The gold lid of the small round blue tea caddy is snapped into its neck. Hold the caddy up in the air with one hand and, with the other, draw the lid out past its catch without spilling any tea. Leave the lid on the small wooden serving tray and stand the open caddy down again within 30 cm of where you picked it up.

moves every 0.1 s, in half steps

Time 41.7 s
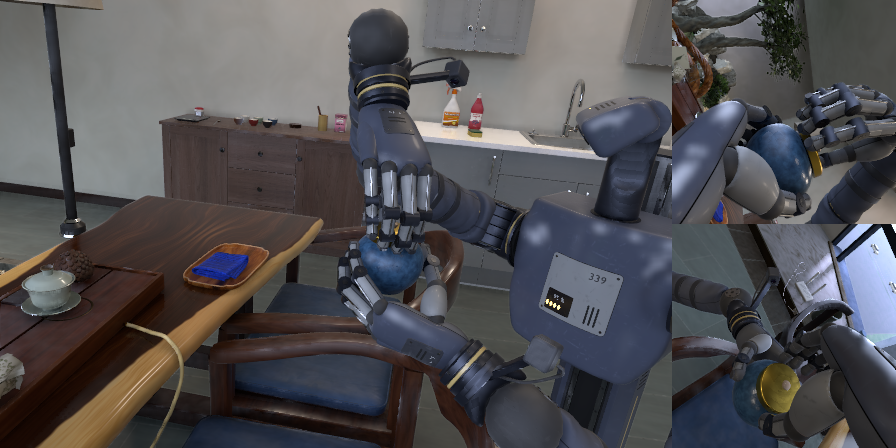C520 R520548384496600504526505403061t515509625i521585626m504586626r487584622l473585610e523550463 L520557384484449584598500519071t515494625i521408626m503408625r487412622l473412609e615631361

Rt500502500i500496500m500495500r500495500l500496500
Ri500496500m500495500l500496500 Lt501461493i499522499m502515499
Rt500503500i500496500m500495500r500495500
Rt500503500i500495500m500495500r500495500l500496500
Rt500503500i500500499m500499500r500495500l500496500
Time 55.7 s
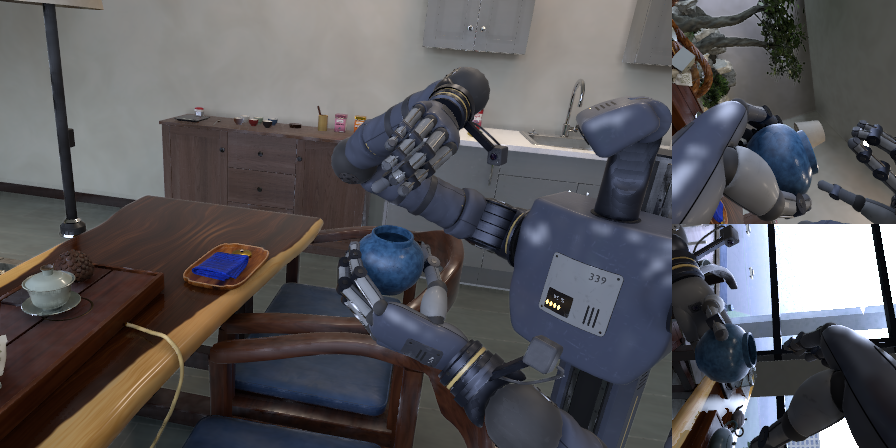C520 R521539397430564469516471406096t515488623i521604625m504607625r487607622l473602604e512553495 L520557384484449584598500519071t515495624i521409626m504408625r488412622l473412609e615631361

R540526437505482507500
R525532458502488506500
R512526476501492504500 L501498502
R507512491
hold
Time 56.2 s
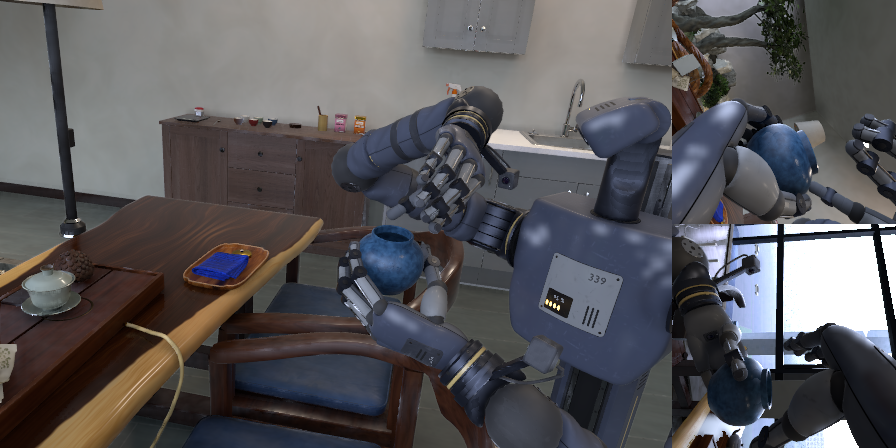C520 R526545388430562464525474407096t515488623i521604625m504607625r487607622l473602604e512555487 L520557384484449584598500519071t515495624i521409626m504408625r488412622l473412609e615631361

R501500502
hold
hold
R493516494503500501500t500506502i500499501m500499501r500496500l499500500
R486534491503500503500t500512503i500496501m500497501
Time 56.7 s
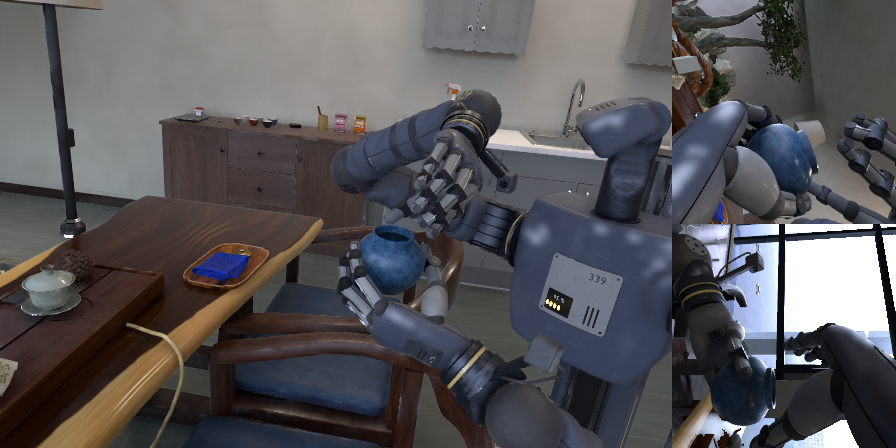C520 R525548387430562465525476406096t515490624i521603625m504606625r487604622l472601604e512556487 L520557385484449584598500519071t515495624i521409626m504408625r488412622l473412609e615631361

R480542488503500503500t500506501i500499500m500499500
R480542488505500502500t500510502i500496501m500497500
R483536489505500502500t500495499i500501500m500497500
R488526492
R494514496i500501500
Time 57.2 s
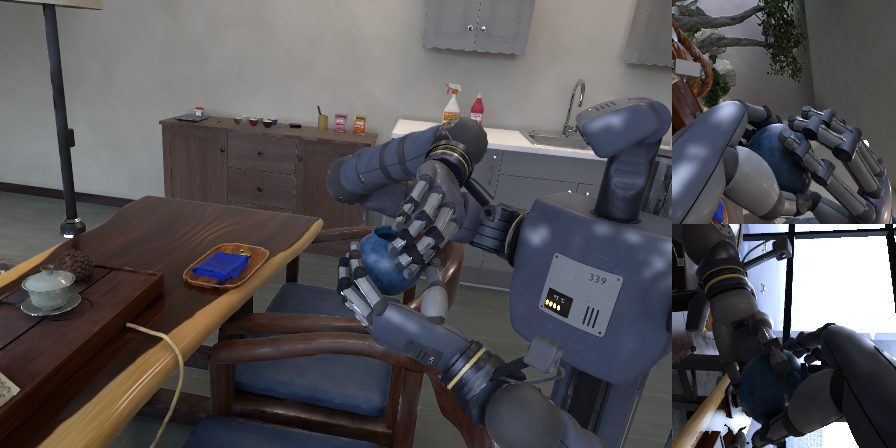C520 R520557384429562467526479406094t515493625i521602625m504602626r487603622l472600605e510562487 L520557384484449584598500519071t515495624i521409626m504408625r488412622l473412609e615631361

hold
hold
hold
hold
hold
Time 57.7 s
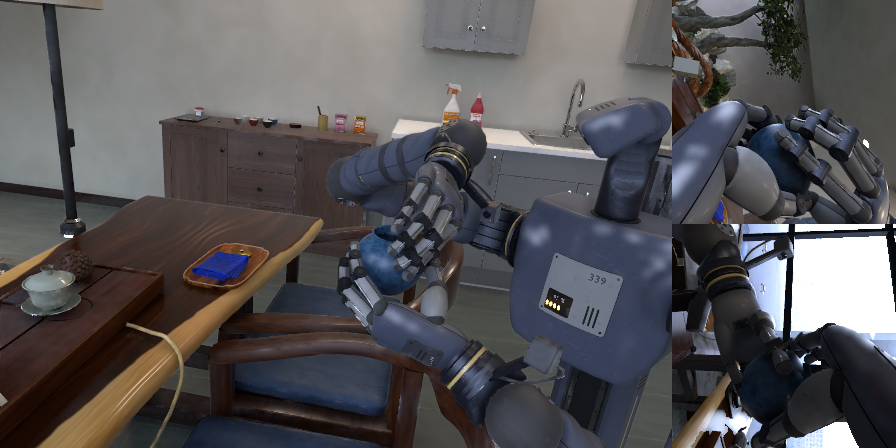C520 R520558384429562467526479406095t515492624i521602626m504602626r487603622l472600605e510562487 L520557384484449584598500519071t515495624i521409626m504408625r488412622l473412609e615631361

Rt500505500i500498500m500496500r500496500l500495502
hold
Ri500497500m500496500r500496500l500495502
Rt500504500i500497500m500496500r500496500l500494502
Rt500505500i500496500m500496500r500496500l500494501
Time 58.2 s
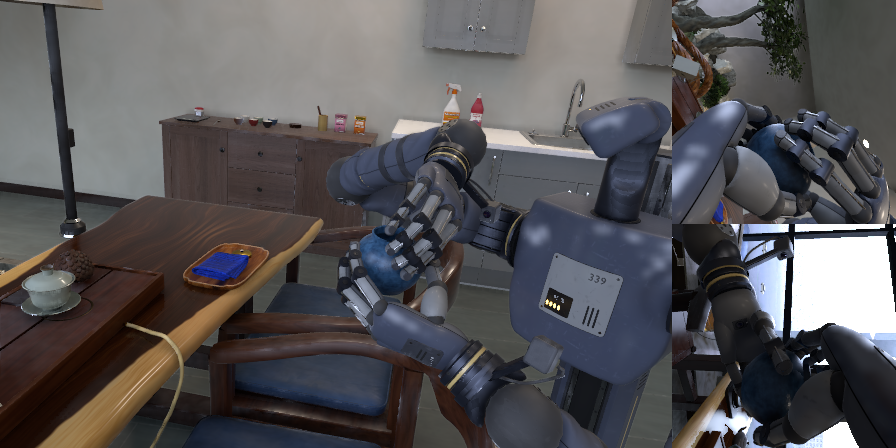C520 R520558384429562467526479406083t515498624i521597626m504596626r487597622l473588610e510562487 L520557384484449584598500519071t515495624i521409626m504408625r488412622l473412609e615631361

Rt500505500m500496500r500496500l499496500
Rt500505500i500497500m500496500r500496500l499500499
Rt500499500i500497500m500496500r500496500l499503498
Rm500495500r500496500l499503498
Ri500497500m500501500r500496500l499503498
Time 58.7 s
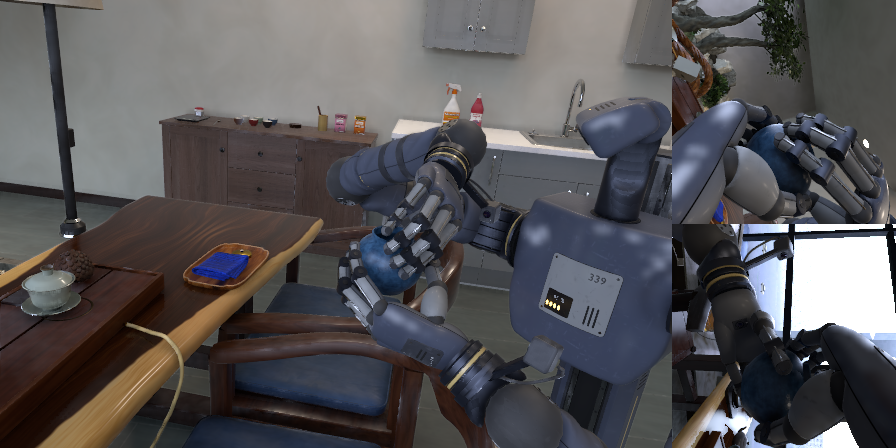C520 R520558384429562467526479406078t515499624i521593626m504591626r487591622l473582611e510562487 L520557385484449584598500519071t515495624i521409626m504408625r488412622l473412609e615631361

Rt500509501i500499500m500499500l499508498
Rt501525500i500491501m500495500
Rt502539496i500483500m500490499
Rt502540494i499479500m500488499
Rt502539494i499478500r500499500
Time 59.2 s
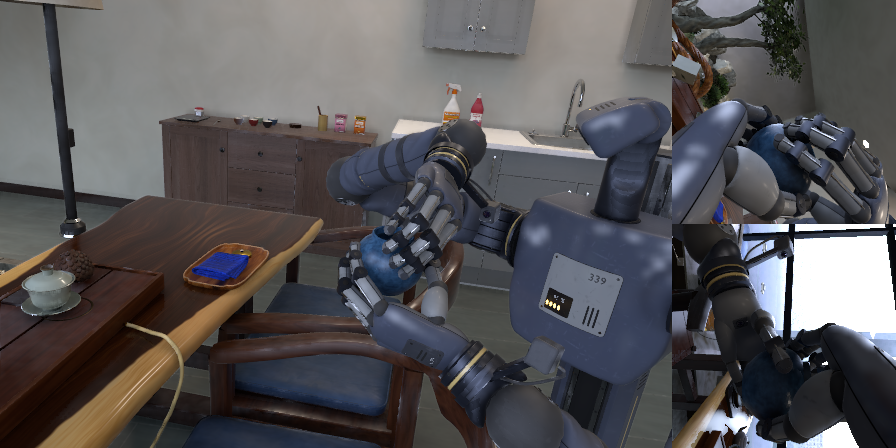C520 R520558385429562467525479406073t515505625i521593626m504592626r487589622l472590609e510562487 L520557384484449584598500519071t515495624i521409626m504408625r488412622l473412609e615631361

Rm500487499
Ri499477500l500499500
hold
hold
Lt501466495i498518500m501512499r501504500
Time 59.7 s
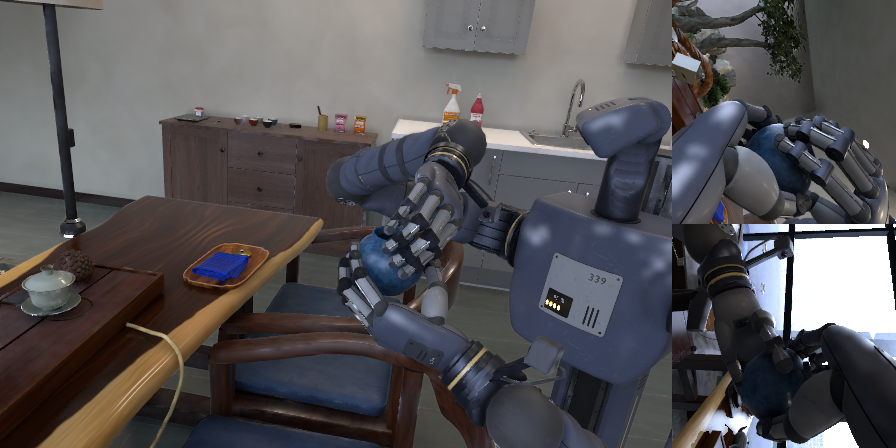C520 R520558385429562467525479406073t515505625i521593626m504592626r487588622l472589609e510562487 L520557384484449584598500519071t515495624i521409626m504408625r488412622l473412609e615631361

Lt500486500i499507501m501505500r500502500
Lt500501500i500499500m500499500r500499500
Lt500502500i500498500m500498500r500498500l500498500
Lt500502500i500497500m500497500r501497500l501499500
Lt500503500i500497500m500496500r501496500l501499500
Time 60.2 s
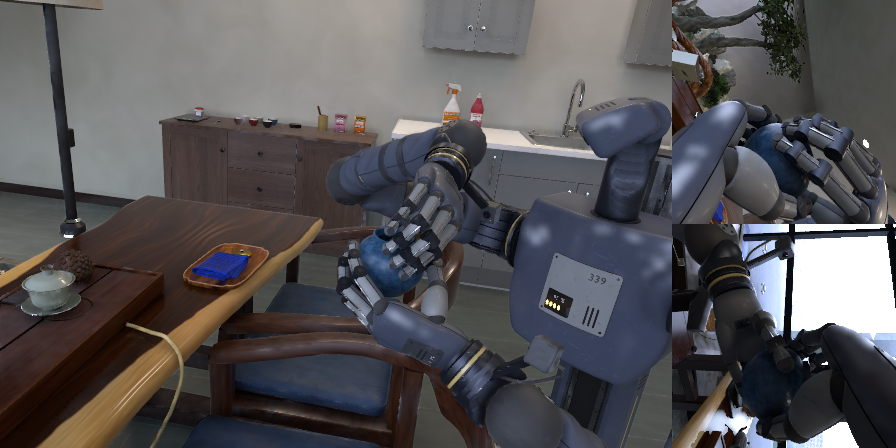C520 R520558384429562467526479406072t516505625i521593626m504592626r487588622l472589609e510562487 L520557384484449584598500519077t515498624i521406626m504405625r488410622l473410609e615631361

Lt500511499i500494500m500490500r500489500l500489495
Lt500512499i500491499l499488495
Lt500509500i500494500m500495500r500491500l499489495
Li500497500r500495500l499496498
R501496502
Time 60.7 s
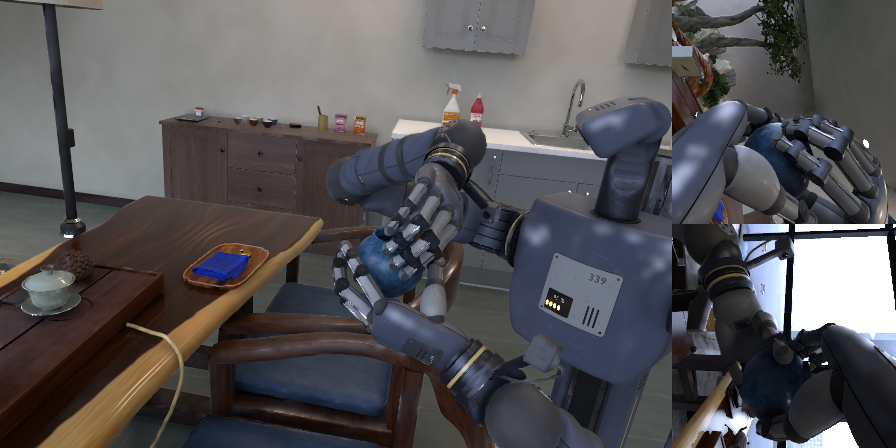C520 R520558384429562467526479406072t516505625i521593626m504592626r487588622l472589609e510562487 L520557385484449584598500519096t515510624i521397625m504397625r488397622l472398604e615631361

R499490513501502502500 L503500486t500499500
R494480530500504500500 L507500467
R486470548500508500500e499484537 L511498455
R474466566500512500500e499484552 L511498451
R451482568500514500500t500537494m501487499e494502562 L510498453
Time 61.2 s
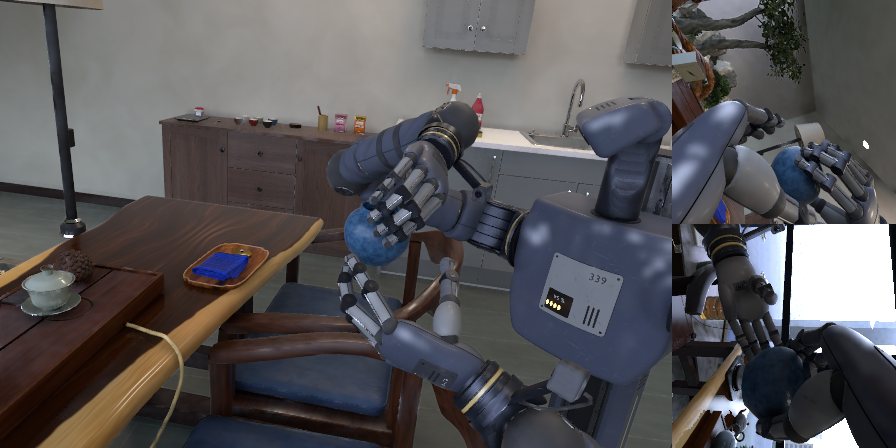C520 R515552396426562472519479404072t516505625i521593626m504592626r487588622l472589609e510560494 L522557374484449584598500519096t515509624i521397625m504397625r488397622l472400605e616629359

R427502560498514501500e492520563 L508498460
R413520551500514500500e492530561 L505500474
R409526548500516500500e494532556
R410526545500516500500e497530553
R412526545498516501500
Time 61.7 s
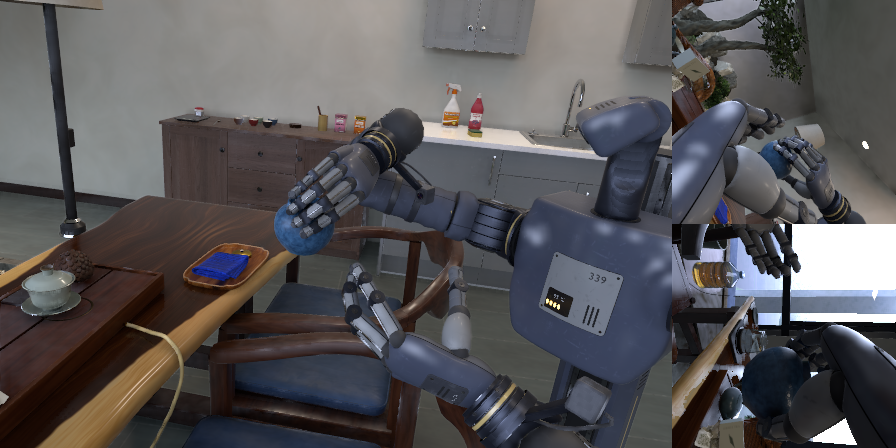C520 R491558411423562482505478402072t515505625i521593626m504592626r487588622l472589609e508567510 L523557370484449585598500519096t515509624i521397625m504397625r488397622l472400604e617628357

R412526545498516501500
R410526544500514500500
R410526545500514500500
R411526547498516501500
R413526547498516501500
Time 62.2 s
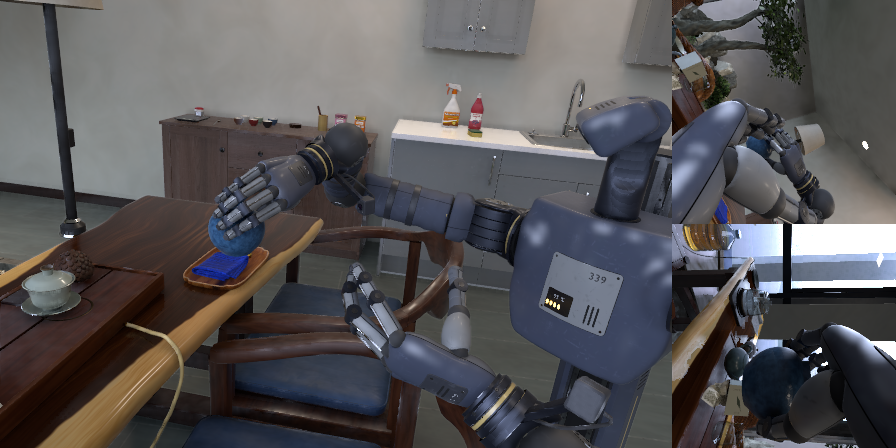C520 R465566423422562493491477403072t515505625i521593626m504592626r487588622l472589609e509574521 L523557370484449584598500519096t515509624i521397625m504397625r488397622l472399604e617628358

R414526548500516500500e506512528
R416526550500514500500e508508527
R417526551498514501500
R418528555498516501500
R419528557498516501500
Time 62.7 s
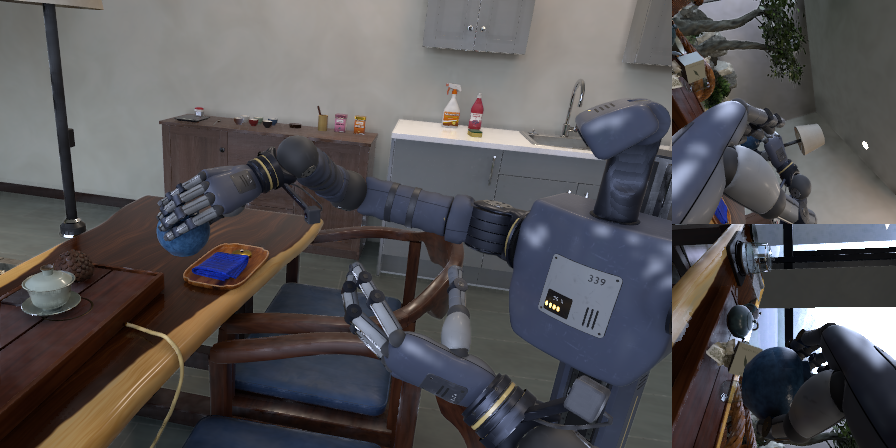C520 R442575438422562504477477406072t515505625i521593626m504592626r487588622l472589609e511578527 L523557370484449584598500519096t515509624i521397625m504397625r488397622l472399604e616628357

R422530560501514502500
R423530562501514502500
R426530565498516501500
R429530566498516501500e505504513
R432530569498514501500
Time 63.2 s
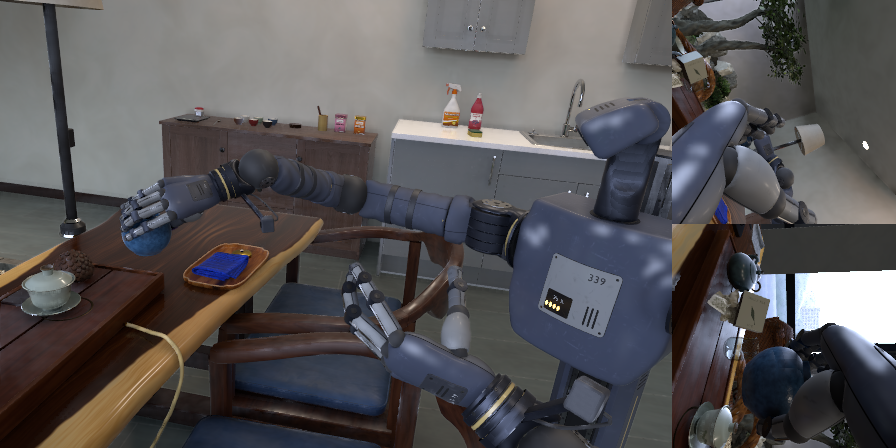C520 R420584456423562515464476410072t515505625i521593626m504592626r487588622l472589609e512582531 L523557370484449584598500519096t515509624i521397625m504397625r488397622l472399604e616628357

R436530572498514501500
R438534573500516500500
R440532577500516500500
R442532578500514500500
R446532581499514503500
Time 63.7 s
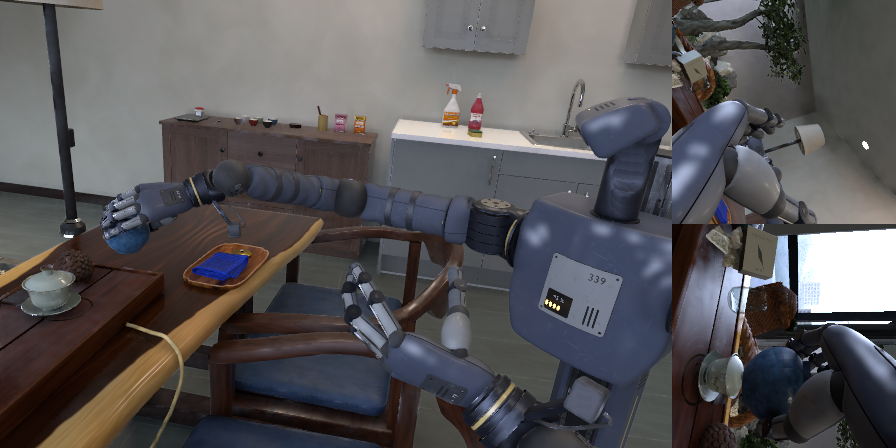C520 R403593478426562525452476416072t515505625i521593626m504592626r487588622l472589609e512584533 L523557370484449584598500519096t515509624i521397625m504397625r488397622l472399604e617628357

R447534580499516503500
R446534581500516500500
R446536577500514500500e494500483
R447540574498514501500
R454554565498516501500
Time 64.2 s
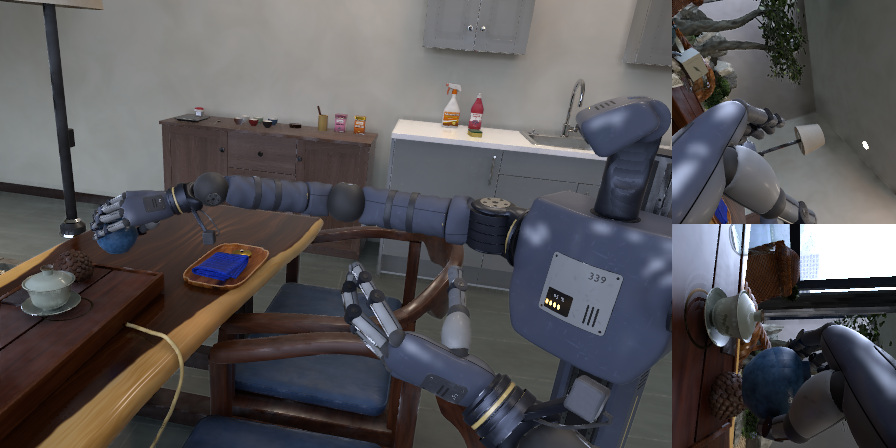C520 R388605500430562535440474424072t515505625i521593626m504592626r487588622l472589609e511586529 L523557370484449584598500519096t515509624i521397625m504397625r488397622l472399604e617628358

R461574554500516500500
R472580534501514502500
R483576517501512502500
R492558507500508500500
R496538501500506500500
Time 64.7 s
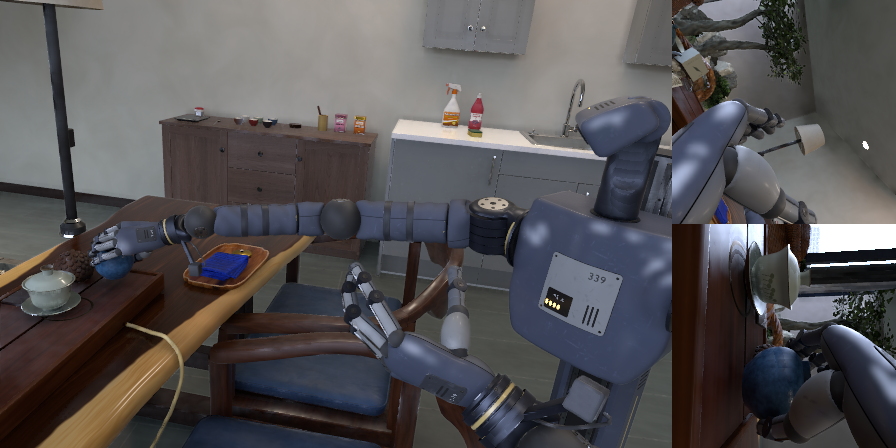C520 R383624508434562542432474431072t515505625i521593626m504592626r487588622l472589609e508593519 L523557370484449584598500519096t515509624i521397625m504397625r488397622l472399604e617628358

R498524501500504500500
R500518500500504500500
R502510499
hold
Ri499476499m502486499
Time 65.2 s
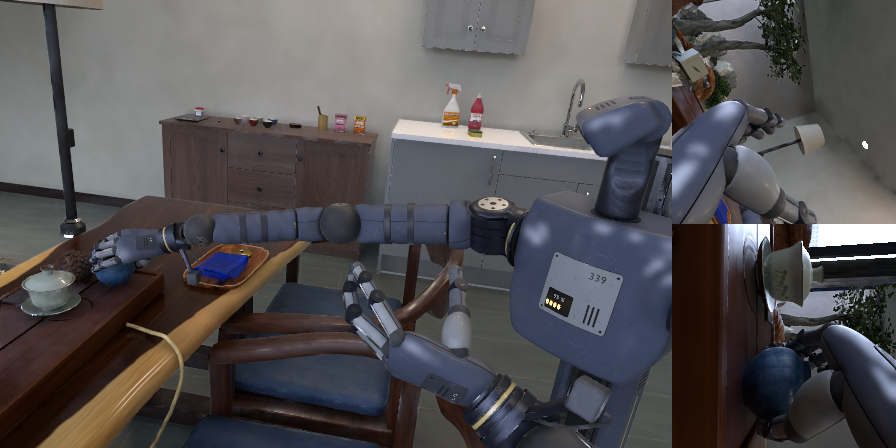C520 R382628508435562544431474433072t515505625i521593626m504592626r487588622l472589609e508595516 L523557370484449584598500519096t515509624i521397625m504397625r488397622l472399604e617628358

hold
hold
R500500500t500528497i499482500m501490499
Rt500510500i499494501m500496500
Rt500499500i500501500m500501500r500501500l500501500
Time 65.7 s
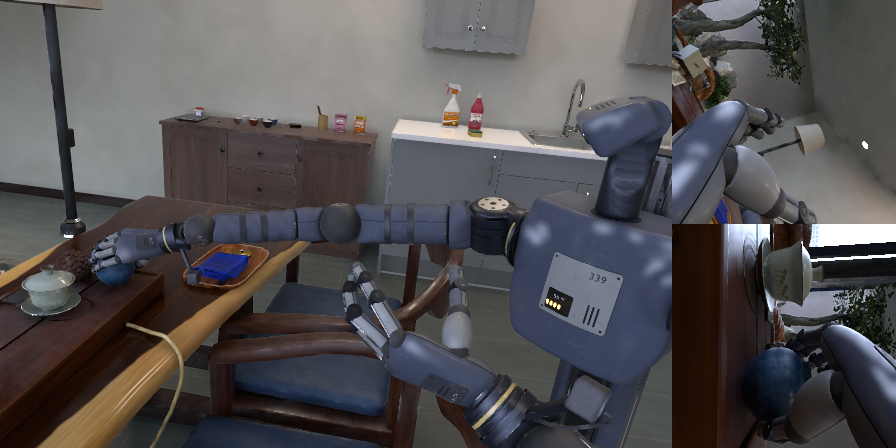C520 R382628508435562544430474433074t514504625i521593626m504593626r487588622l472589609e508595516 L523557370484449584598500519096t515509624i521397625m504397625r488397622l472399604e617628358

Rt501498500i500503500m500502500r500503500
Rt500498500i500504500m500504500r500504500l500502499
Rt500497500i500504500m500505500r500505500l500504498
Rt500487499i500509499m500512500r500513500l500511495
Rm500509500l500513494
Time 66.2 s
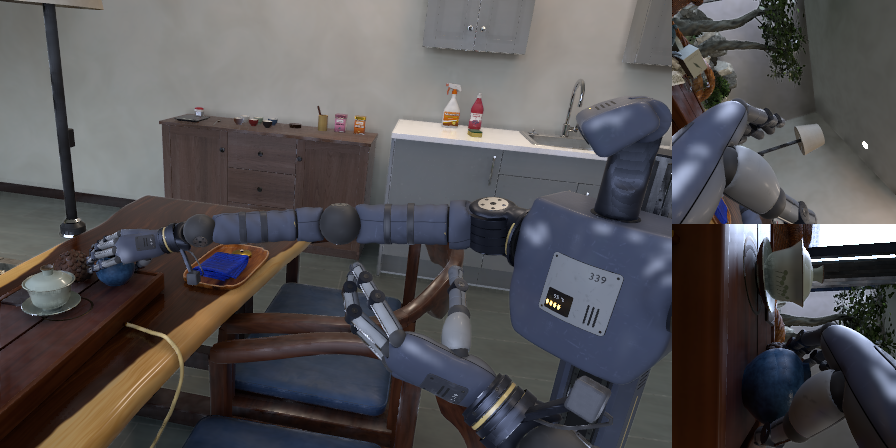C520 R382628508435562544431474433094t514494624i521602625m504602626r487599622l472597606e508595516 L523557370484449584598500519096t515509624i521397625m504397625r488397622l472399604e617628358

R500500500r500509500
Rr500505499l500504498
hold
hold
Rr500501500
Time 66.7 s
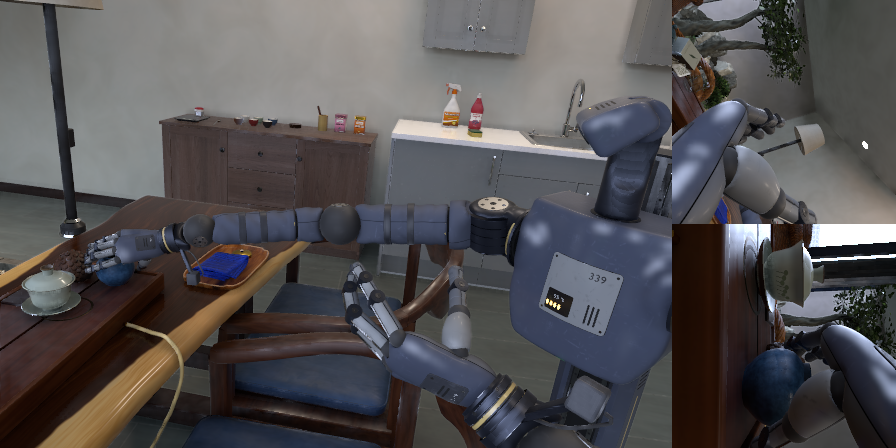C520 R382628508435562544430474433096t515489623i521605625m504605626r487606621l472604602e508595516 L523557370484449584598500519096t515509624i521397625m504397625r488397622l472399604e617628358

hold
hold
hold
hold
hold
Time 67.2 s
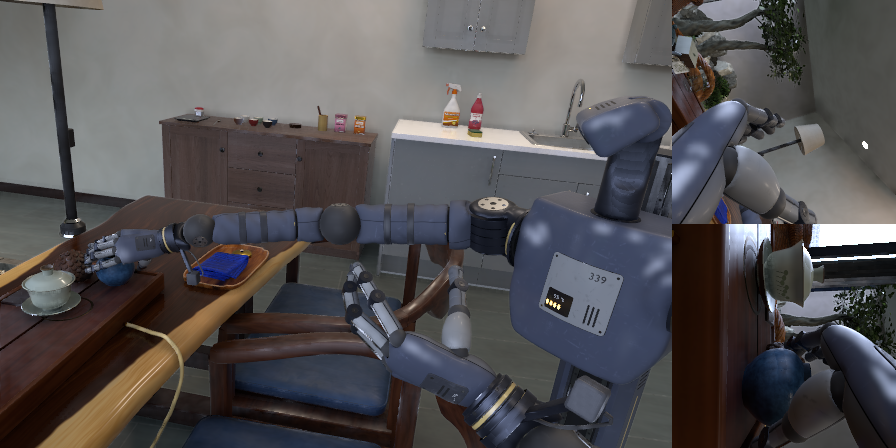C520 R382628508435562544430474433096t515488623i521605625m504605626r487606621l472604602e508595516 L523557370484449584598500519096t515509624i521397625m504397625r488397622l472399604e617628358

R502498499
R509490495
R519482488
R531470480
R541458473
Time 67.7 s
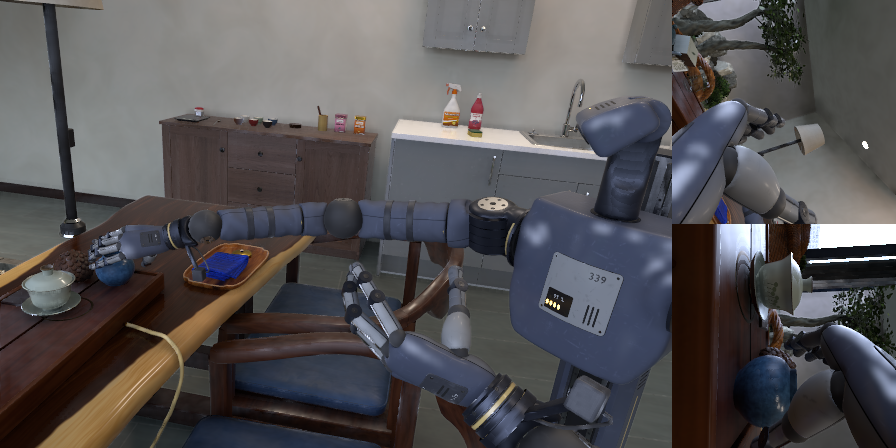C520 R387623504435562544431474433096t515488623i521605625m504605626r487606621l472604602e510594524 L523557370484449585598500519096t515509624i521397625m504397625r488397622l472399604e617628358

R551442465
R554432462
R549428462e513474534
R541432467
R529448476
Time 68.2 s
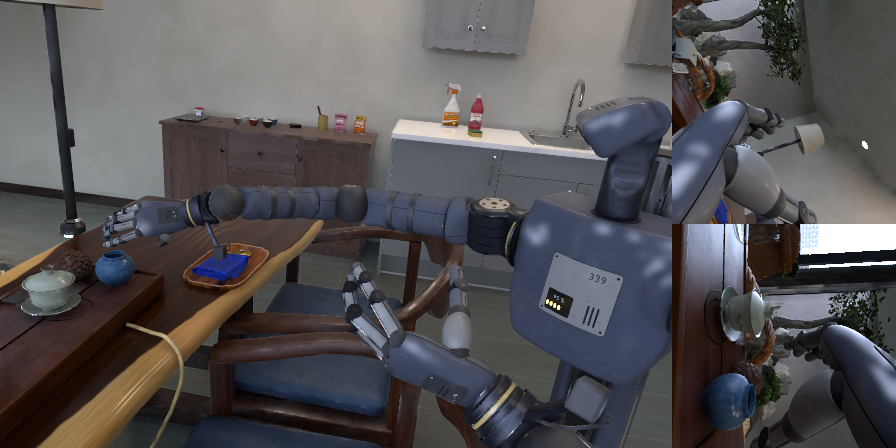C520 R400605495435562544431474433096t515488623i521605625m504605626r487606621l472604602e514589535 L523557370484449584598500519096t515509624i521397625m504397625r488397622l472399604e616628358

R519466484
R508484493
hold
hold
hold
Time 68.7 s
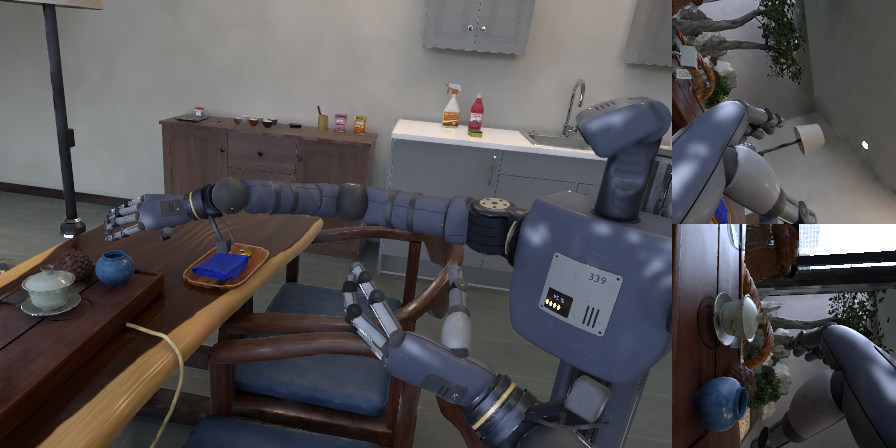C520 R402602494435562544430474433096t515488623i521605625m504605626r487606621l472604602e514588536 L523557370484449584598500519096t515509624i521397625m504397625r488397622l472399604e616628357

hold
hold
hold
hold
hold
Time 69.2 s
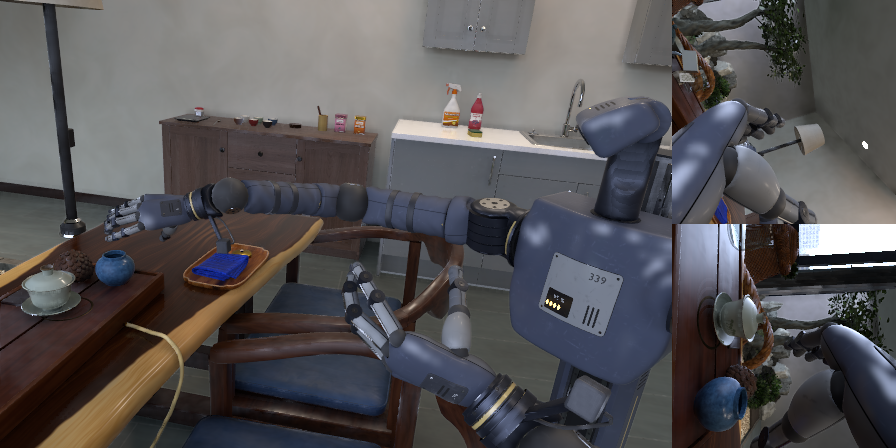C520 R402602494435562544430474433096t515488623i521605625m504605626r487606621l472604602e514588536 L523557370484449584598500519096t515509624i521397625m504397625r488397622l472399604e617628357

hold
hold
hold
hold
hold
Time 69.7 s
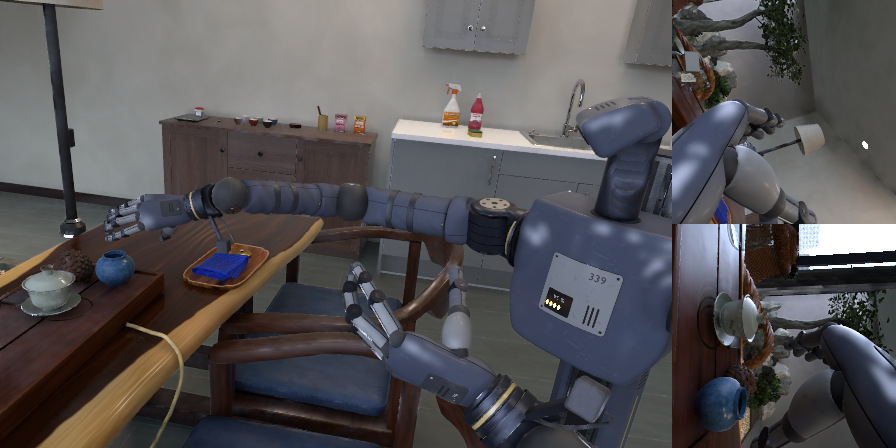C520 R402602494435562544430474433096t515488623i521605625m504605626r487606621l472604602e514588536 L523557370484449584598500519096t515509624i521397625m504397625r488397622l472399604e617628357

hold
hold
hold
hold
hold
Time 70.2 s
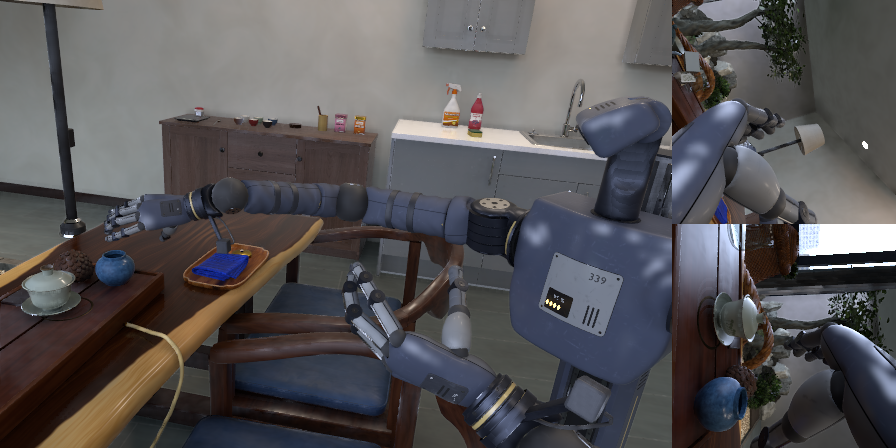C520 R402602494435562544430474433096t515488623i521605625m504605626r487606621l472604602e514588536 L523557370484449584598500519096t515509624i521397625m504397625r488397622l472399604e617628357

done
